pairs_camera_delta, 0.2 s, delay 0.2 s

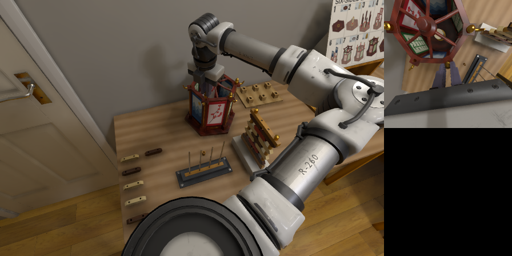R 51 -132 649, 9 52 85, 78 49 -38, 12. Base. Head 0 52. Camera 678, 0 -62 -79

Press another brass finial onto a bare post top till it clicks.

position x=+0 y=+6 z=+8 rotation rx=+0.0 ry=-0.4 rz=+0.3 grip=-12 | base forward=+0 left=+0 turn_left=+0.0 | head pan=-0.1 tilt=-0.1
